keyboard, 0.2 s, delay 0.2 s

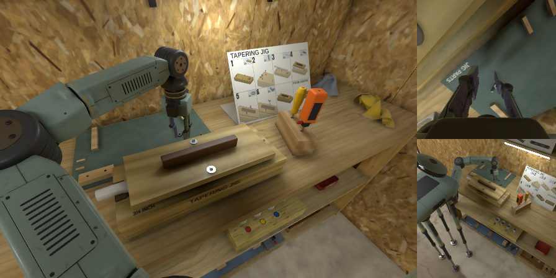R -98 407 497, 0 100 0, -97 0 24, 33. Base. Camera 476, 0 66 75, 100 0 0

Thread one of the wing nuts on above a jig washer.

> a1 f1 w3 q20
